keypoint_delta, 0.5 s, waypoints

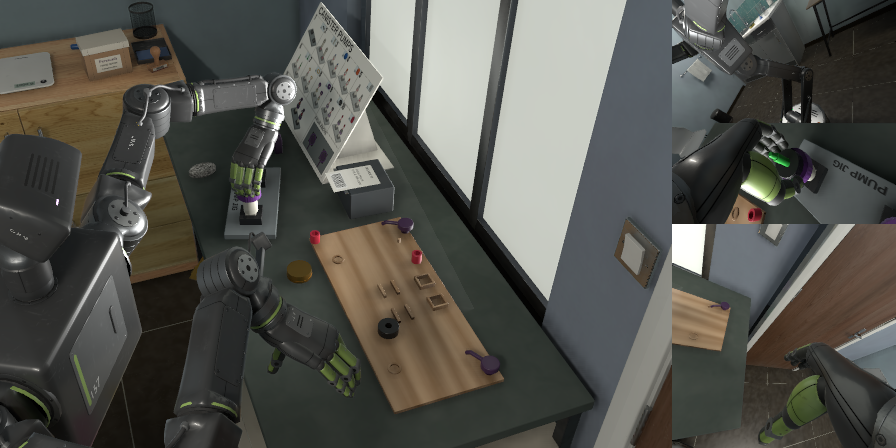R -34 903 716, 0 100 0, 99 0 -15, 96, tips 15 -12 123, 21 106 124, 4 106 125, -13 107 122, -28 104 102. L -194 1063 1375, -2 100 0, 51 1 86, 45, tips 21 -18 124, 21 -80 126, 3 -76 125, -12 -73 122, -28 -76 110. Base. Camera 1183, 0 65 76, 100 0 0

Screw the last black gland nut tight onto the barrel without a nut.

R500500500500500500500500500 L499476500503500506498501496t495504500i500501500m501496501r500494500l500494500 B500500500
